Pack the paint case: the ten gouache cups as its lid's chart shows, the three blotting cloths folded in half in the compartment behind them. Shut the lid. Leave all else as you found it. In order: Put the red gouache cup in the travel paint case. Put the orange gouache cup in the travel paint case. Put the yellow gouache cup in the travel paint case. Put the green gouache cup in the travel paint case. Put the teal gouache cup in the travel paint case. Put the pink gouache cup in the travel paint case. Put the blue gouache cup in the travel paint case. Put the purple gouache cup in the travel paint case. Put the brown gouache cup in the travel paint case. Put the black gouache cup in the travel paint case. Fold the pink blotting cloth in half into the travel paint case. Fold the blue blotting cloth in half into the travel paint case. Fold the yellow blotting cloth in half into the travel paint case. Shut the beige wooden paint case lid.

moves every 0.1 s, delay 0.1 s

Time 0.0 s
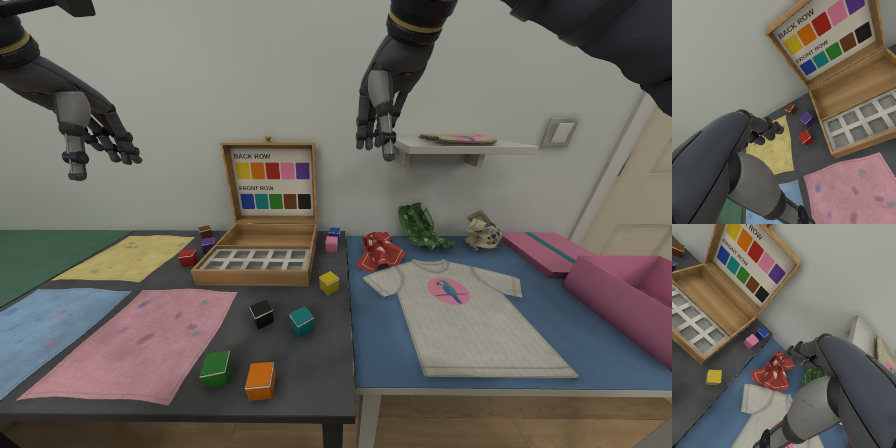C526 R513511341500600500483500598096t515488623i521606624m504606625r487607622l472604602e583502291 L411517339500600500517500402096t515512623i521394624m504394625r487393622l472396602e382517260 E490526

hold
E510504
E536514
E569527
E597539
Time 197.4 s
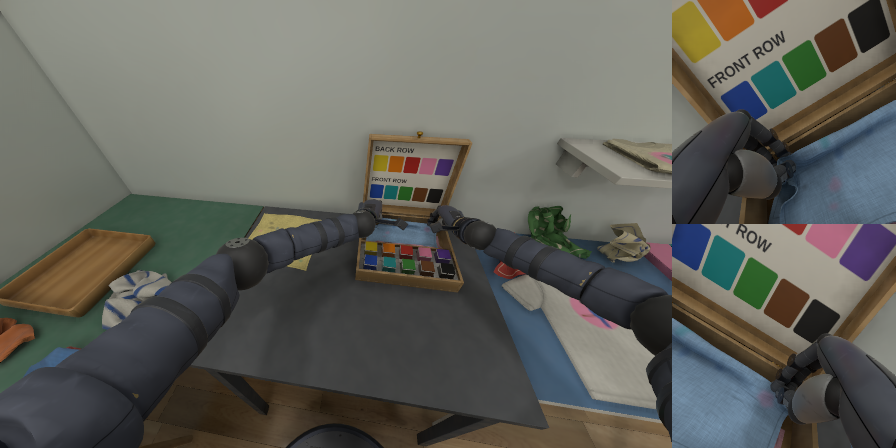C542 R581633395488589543509458590000t514548621i522552624m504555625r490543556l478542551e614577281 L535633402524589538482542411000t518452621i519440627m503454621r490457556l478458551e455584316 E505542

hold
R500502501
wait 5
L499501501
hold
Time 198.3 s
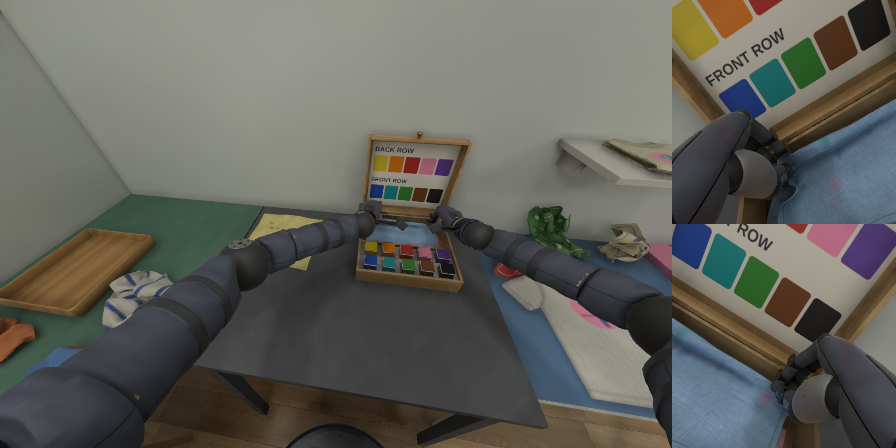C542 R581633396488589543509457590000t514548621i522552624m504555625r490543556l478542551e614578281 L535633403524589538482542411000t518452621i519440627m503454621r490457556l478458551e455584316 E505542

hold
hold
R500500500499500500500 L500499500
R500499499 L500497498499500501500
R499496497499500500500 L499494496e495493504
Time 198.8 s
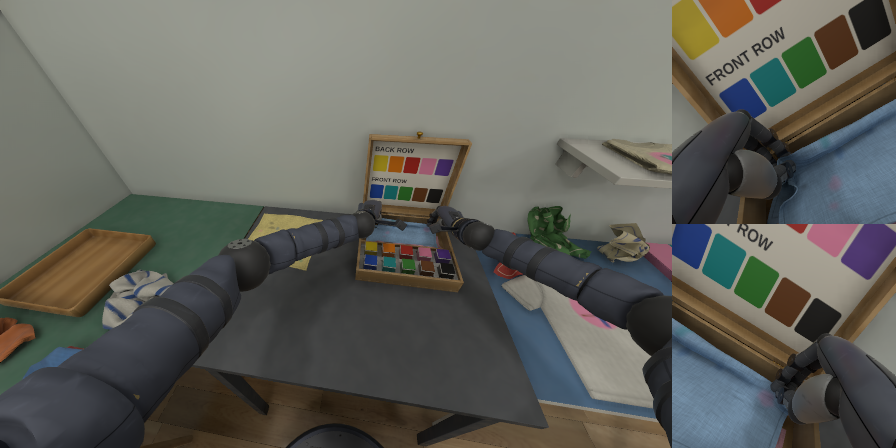C542 R581633395488589543509458590000t514548621i522552624m504555625r490543556l478542551e614577281 L535633403524589538482542411000t518452621i519440627m503454621r490457556l478458551e455584316 E505542

R499492494498500500500 L499492493498500500500
R499490492497500500500t504517492i499489496m501488494 L499489491497500500500
R499489491497500500500t503509496i500493497m501492496r500501499l500500499 L499488489497500501500
R498490491497500500500t502506498i499495498m501493497 L498488489497500501500
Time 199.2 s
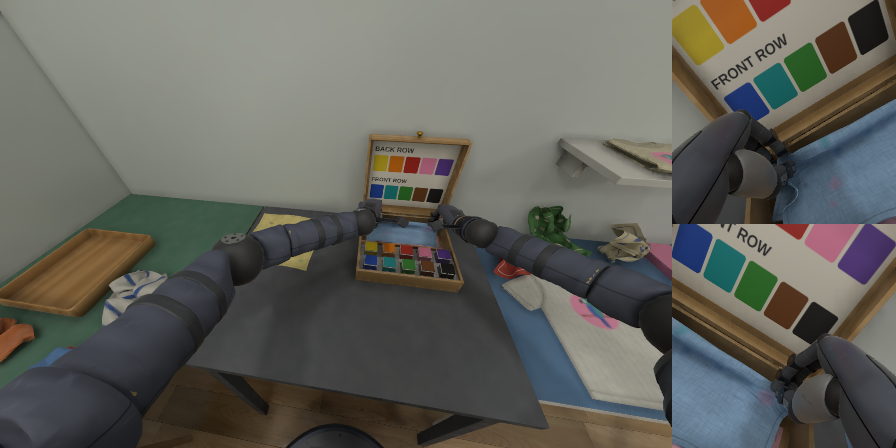C542 R581630393488591541509460591000t514548621i523552624m504555625r490543556l478542551e615574280 L535630400524591535482539410000t518452621i519440627m503454621r490457556l478458551e452581317 E505542

R499489491497500501500 L499488490496500501500
R499489491497500501500l501500500 L498488490496500501500
R498490491497500500500t502507497r500500501e505487497 L498488489496500501500
R498490491497500500500e505487497 L498488489495500501500
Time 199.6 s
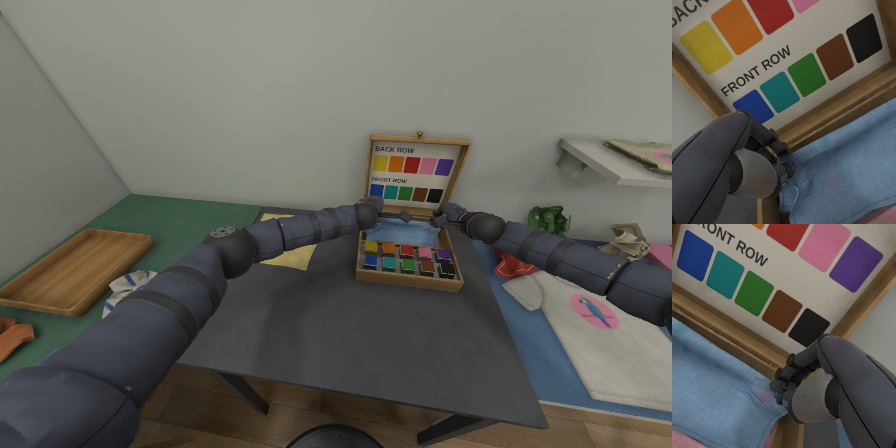C542 R580626388488592536509465593000t515547621i523553625m505555625r490544555l478542550e619568278 L534624394522593530481534408000t518452621i519440627m503454621r490457556l478458551e447578319 E505542

R499490491497500500500l500500501e505489496 L499488490495500501500
R498490491496500500500e504489497 L499489489494500501500
R498490491496500500500e504490496 L499488489494500501500
R498491491496499501500e504491496 L498490488494500501500
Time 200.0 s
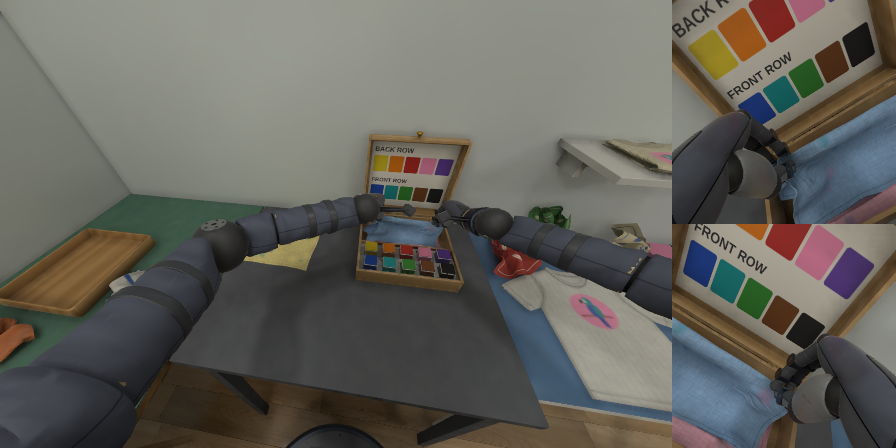C542 R579621384488594532510469595000t515547621i523553625m505555625r490544556l478542551e620564277 L533619389520595522481526405000t518452621i519440627m503454621r490457556l478458551e445574320 E505542

R498492491497500501500e504491496 L498491488494500501500
R499494492497500500500 L498493487494501501500
R499495492497500500500 L498494487494500501500
R499496493498500500500 L498496487494500501500
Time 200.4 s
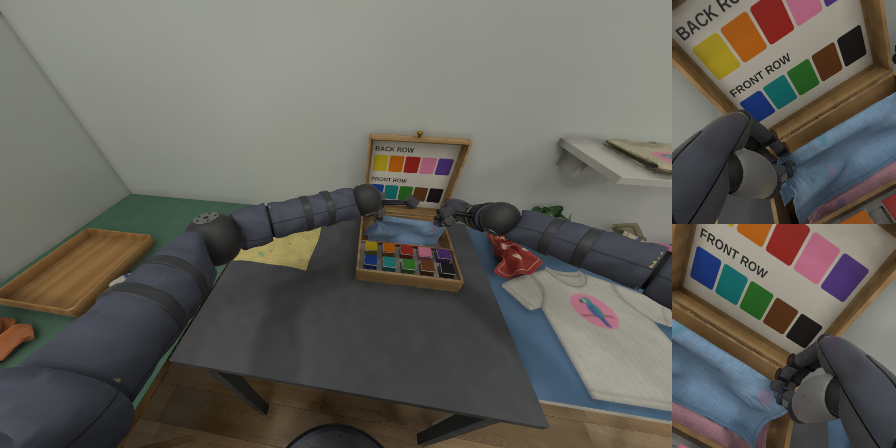C542 R579618381487595527509474596000t515547621i523553625m505555625r490544556l478542551e622560275 L532616384519597514480517404000t518452621i519440627m503454621r490457556l478458551e443571320 E505542

R498497494 L499497489495500501500e498493501
R499498496499500500500 L499498492497500501500
R500499498 L499499495498500501500
hold
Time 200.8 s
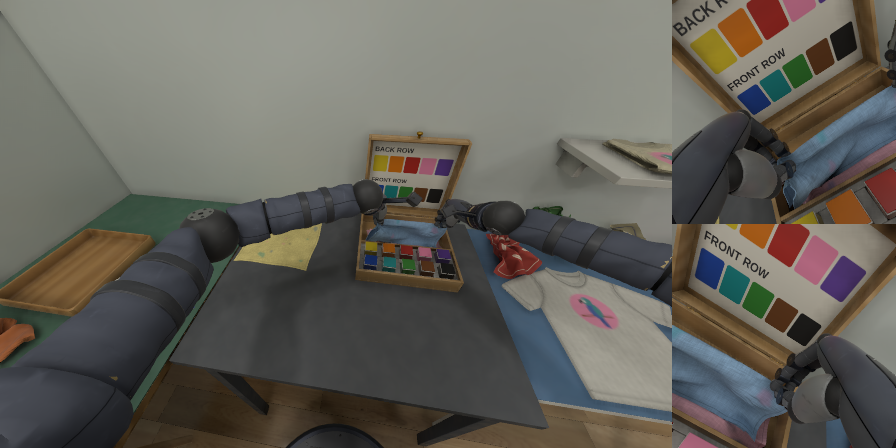C542 R578617378487596526510475596000t515547621i523553625m505555625r490544556l478542551e623560274 L532615379518598508480512403000t518452621i519440627m503454621r490457556l478458551e443570321 E505542

L500499500
hold
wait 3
L500500499
L500499499
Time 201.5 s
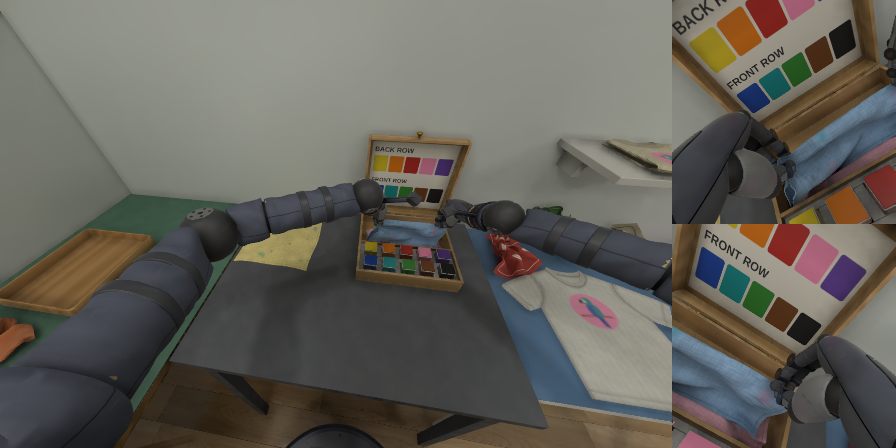C542 R579617378487596525509476597000t515547621i523553625m505555625r490544556l478542551e623560274 L532615379518598507480511403000t518452621i519440627m503454621r490457556l478458551e443570321 E505542

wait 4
L500500500
R500500501 L500501501
R500502502 L500503502501500500500
R500504504501500500500 L501505505503500499500
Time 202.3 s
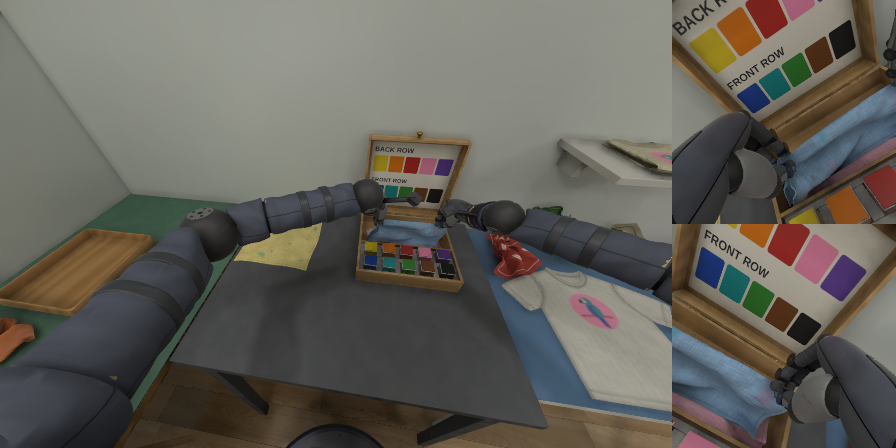C542 R579617379487596525509476597000t515547621i523553625m505555625r490544556l478542551e622560275 L532615379518598507480511403000t518452621i519440627m503454621r490457556l478458551e443570321 E505542

R501506506502500500500 L501507507504500499500
R501506507503500500500 L501508508504500499500
R500507507503500500500 L501508509504500499500
R501507507503500499500 L501508509504500499500
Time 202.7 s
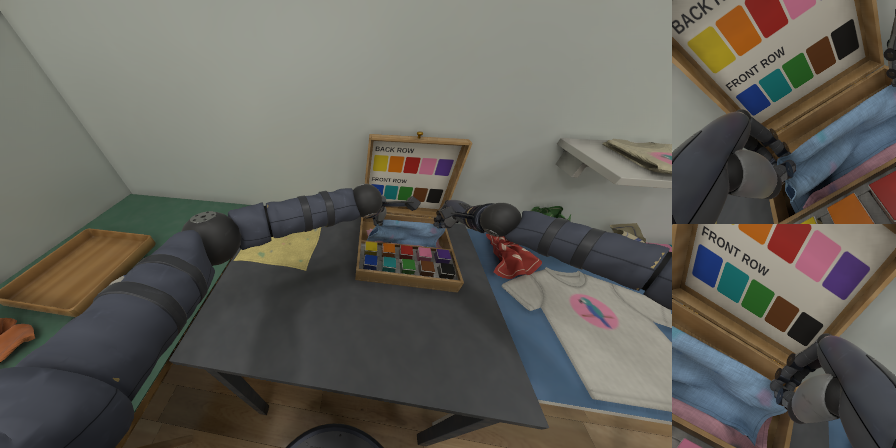C542 R579620381487595528509473596000t515547621i523553625m505555625r490544556l478542551e622561275 L532618382519598512480516403000t518452621i519440627m503454621r490457556l478458551e443572320 E505542

R501507507503500499500 L502508509505500499500
R501506507503500500500 L502508509505500499500
R501506506502500500500 L501508509505500499500
R501507506502500500500 L501508509505500499500
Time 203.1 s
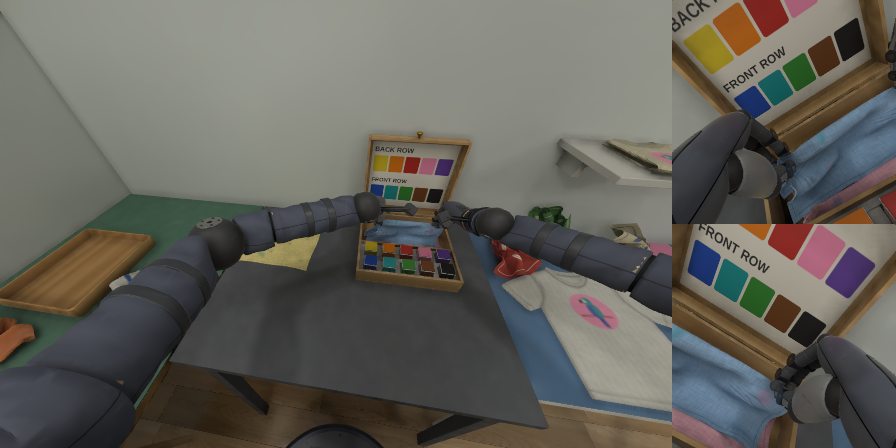C542 R579623384488594532509469595000t515547621i523553625m505555625r490544556l478542551e620565277 L533621387520596519480523405000t518452621i519440627m503454621r490457556l478458551e445576319 E505542

R501507506503500500500 L501507509505500499500
R501507506503500500500 L501507510504500499500
R501506507 L501508509504500499500
R501507507502500500500 L501508509504500499500
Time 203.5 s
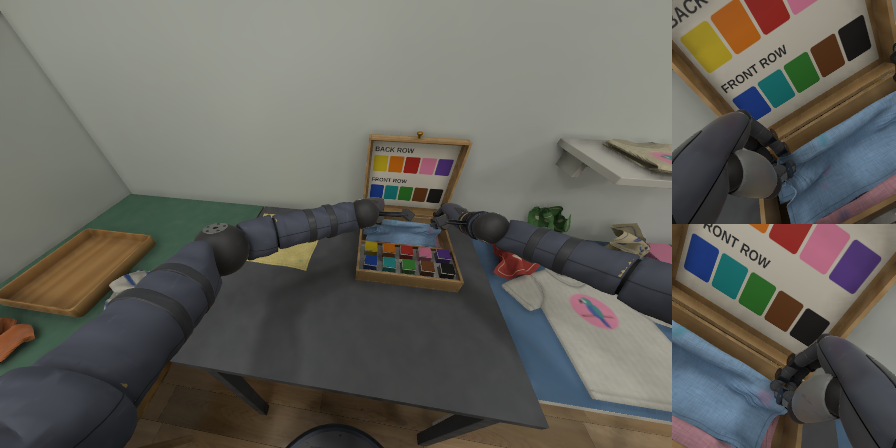C542 R580626387488593535509466594000t515547621i523553625m505555625r490544556l478542551e619567278 L534624391521595525480529406000t518452621i519440627m503454621r490457556l478458551e446578319 E505542

R500508507503500499500 L501508509505500499500
R501507507503500499500 L501508509504499499500
R501507507503500500500 L501509509504499499500
R501507508 L502508509504500499500
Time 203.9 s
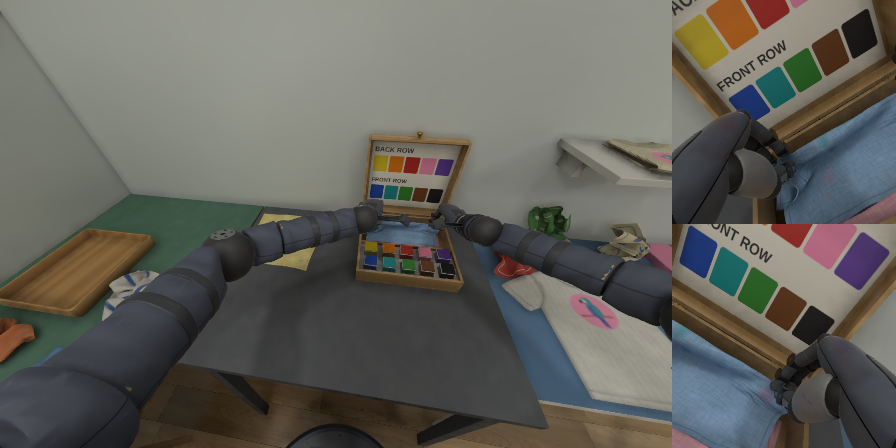C542 R580629391488591539509462592000t515547621i523553625m505555625r490544556l478542551e617572280 L534628395523592531482535408000t518452621i519440627m503454621r490457556l478458551e450581317 E505542

R501508508502501500500 L501508509504500499500
R501506508503500500500 L501508509504500500500
R501507507 L501507508503500499500
R502505505502500499500 L501505505502500499500e504500499
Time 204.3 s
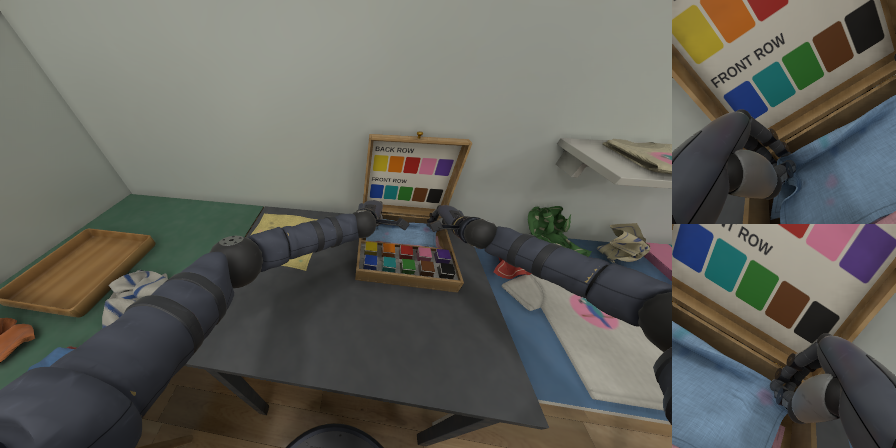C542 R581632394488590541509460591000t515547621i523553625m505555625r490544556l478542551e615575281 L535632399523590536482540410000t518452621i519440627m503454621r490457556l478458551e452583316 E505542

R500503503 L500503503502500500500
L500501502
R500500501t502509496i499493497m500492496
Rt502511495i498492496m500491495
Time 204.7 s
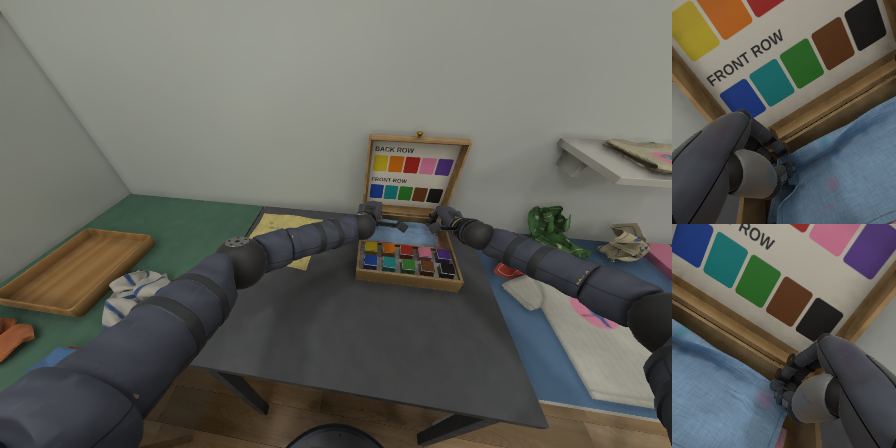C542 R581633395489590543508458590000t515547621i523553625m505555625r490544556l478542551e613577282 L535633401524589538482543411000t518452621i519440627m503454621r490457556l478458551e454583316 E505542

Rt502513494i498491496m500490495
Rt503518491i497489495m500488493
R499499499t504521489i497487494m500486492 L500498498499500500500
R499497498499500501500t504524487i497486494m499485491 L500496496498500500500
R499494495498500501500t503522489i497486494m498486492 L499492494496500501500
R499491492498500500500t500515493i497489495m496489494r500500499l500500499 L498489491495500501500
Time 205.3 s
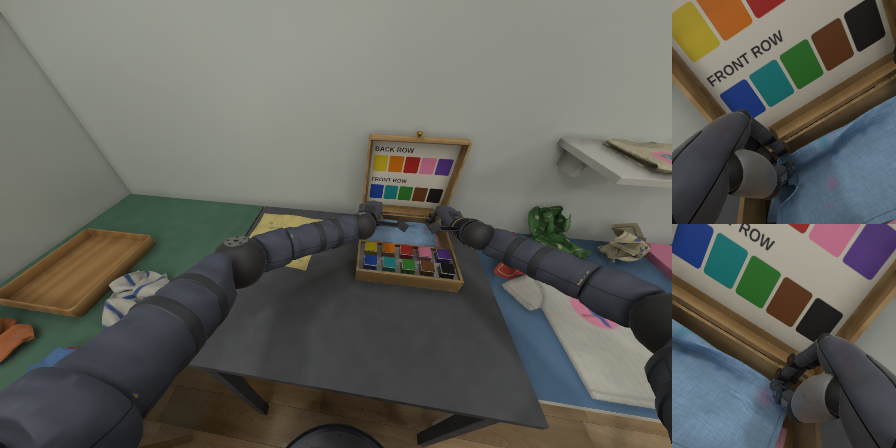C542 R581633395488590542509459591000t518547621i524553625m510555625r490544556l478542551e614575281 L535632400524590536482541410000t518452621i519440627m503454621r490457556l478458551e453582317 E505542

R498490491497500500500t499508497i498493497m496492496 L498487489495500501500
R498490491497500500500 L499487489494500501500
R498491491497500500500m498492496l501500500 L499487489494500501500
R499491490496500500500 L498488489494500502500
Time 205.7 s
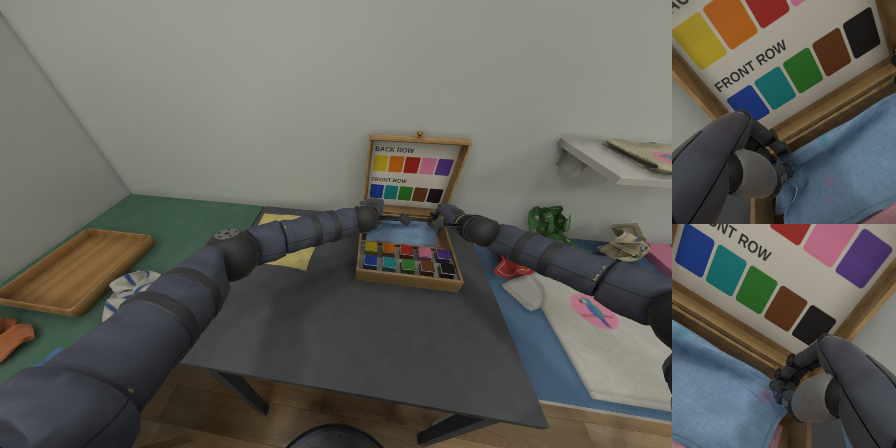C542 R580629392488591539509462592000t516547622i524553625m507555625r490543555l478542550e616572280 L535627396522593530481534408000t518452621i519440627m503454621r490457556l478458551e450579318 E505542

R498490490496500500500 L498487488493500502500
R497490491497500501500l500500501 L499488487492500501500
R498491491497500501500 L499489488492500501500
R499491490496500500500 L498489488492501502500
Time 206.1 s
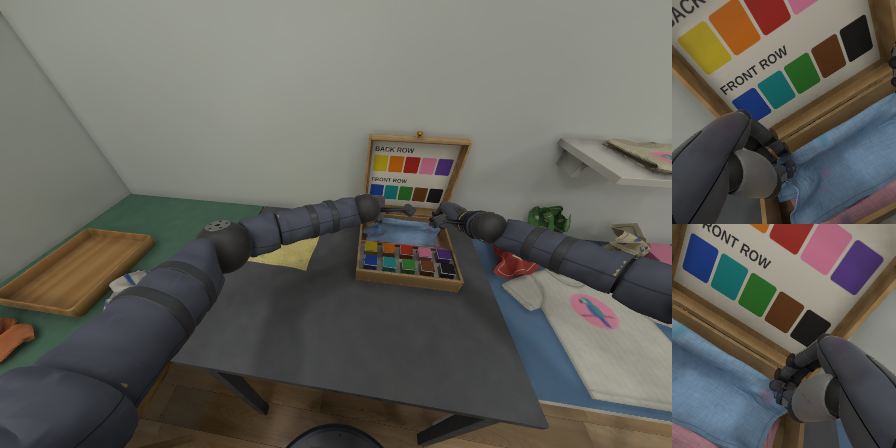C542 R579625387487593534509467594000t515547622i524553625m506555625r490543555l478542550e619566278 L534622389520596519481523404000t518452621i519440627m503454621r490457556l478458551e447575320 E505542

R499490491496500500500 L498489488491501502500e498487503
R498491491496500500500 L499490487492500502500e498488502
R498493491497500500500 L499492487492500502500
R498496492497499500500 L499496487493500501500
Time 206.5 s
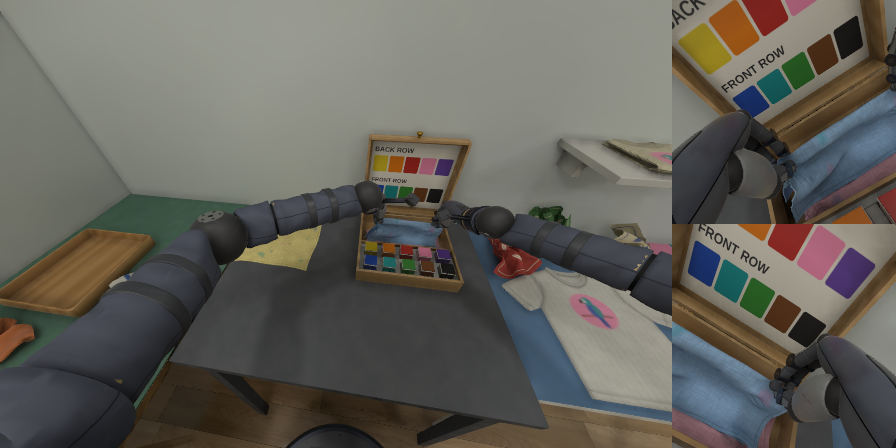C542 R579621383487595529510472595000t515547622i524553625m506555625r490543555l478542551e621563277 L533618384518598508480512403000t518452621i519440627m503454621r490457556l478458551e446571320 E505542

R498497494497499500500 L498500488494500501500
R499498495498500501500 L498504489495500501500
R499500496 L499507492496500501500
R500501497499500500500 L500509496497500501500
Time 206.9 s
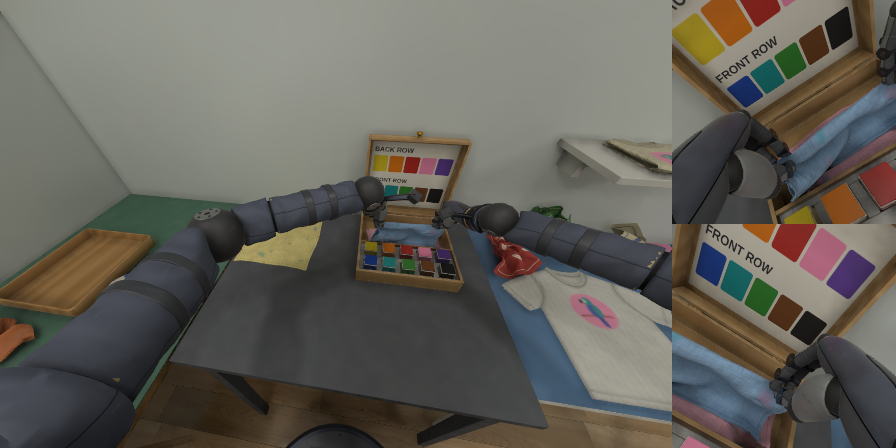C542 R578620380487596526509475596000t515547622i524553625m506555625r490543555l478542551e622561276 L532618379516599499480502402000t518452621i519440627m503454621r490457556l478458551e446570321 E505542

R500502499 L500510498
R500502500 L500511499
R499502500 L500511500
R499502500 L500510500
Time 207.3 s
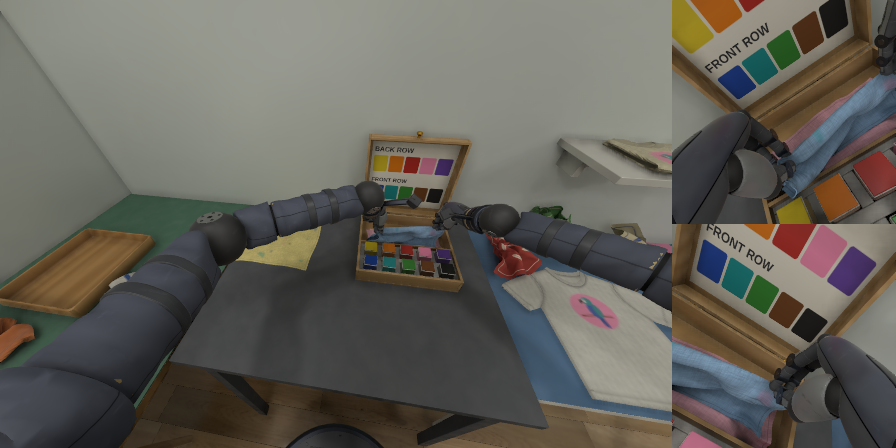C542 R578621379487596525509476597000t515547622i524553625m506555625r490543555l478542551e622561275 L532622377515599497480500402000t518452621i519440627m503454621r490457556l478458551e446572320 E505542

L500507500
L500504500
hold
hold
